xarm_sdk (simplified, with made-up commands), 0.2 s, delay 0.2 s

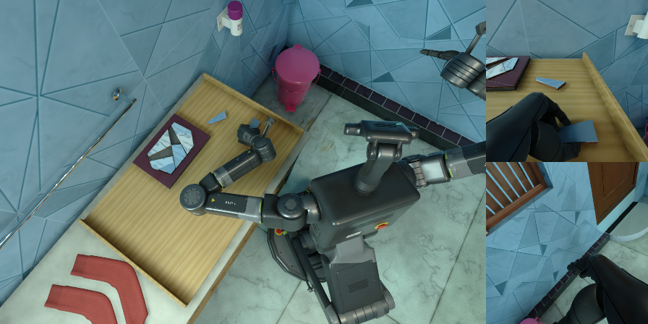R 384 -378 367, 80 -5 -59, -28 -92 -29, 96, tips 15 -12 123, 21 106 124, 4 106 125, -13 107 122, -28 104 102. L 488 221 27, 47 -40 -79, -64 -77 0, 17, tips 16 -24 125, 15 -67 126, 7 -44 74, -10 -40 67, -21 -39 60. Base. Camera -20 391 1103, 33 -8 -94, -30 -95 -3
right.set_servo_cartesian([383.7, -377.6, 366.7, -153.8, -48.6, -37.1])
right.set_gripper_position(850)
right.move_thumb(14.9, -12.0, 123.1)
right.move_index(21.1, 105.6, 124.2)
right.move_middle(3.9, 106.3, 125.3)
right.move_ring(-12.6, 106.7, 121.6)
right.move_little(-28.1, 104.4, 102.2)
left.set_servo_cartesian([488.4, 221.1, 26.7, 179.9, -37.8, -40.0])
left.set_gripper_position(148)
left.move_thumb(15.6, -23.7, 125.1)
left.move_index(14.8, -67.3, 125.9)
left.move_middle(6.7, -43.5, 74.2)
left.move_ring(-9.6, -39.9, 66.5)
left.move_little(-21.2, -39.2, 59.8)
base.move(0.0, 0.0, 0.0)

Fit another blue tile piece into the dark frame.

right.set_servo_cartesian([383.9, -377.4, 366.7, -153.8, -48.6, -37.1])
left.set_servo_cartesian([488.9, 221.3, 30.5, 180.0, -37.8, -40.0])
left.set_gripper_position(3)
left.move_thumb(15.8, -33.1, 122.8)
left.move_index(16.2, -59.5, 123.4)
left.move_middle(6.6, -43.5, 71.2)
left.move_ring(-9.6, -39.9, 63.4)
left.move_little(-20.3, -39.2, 56.4)
base.move(-0.1, 0.1, 0.0)
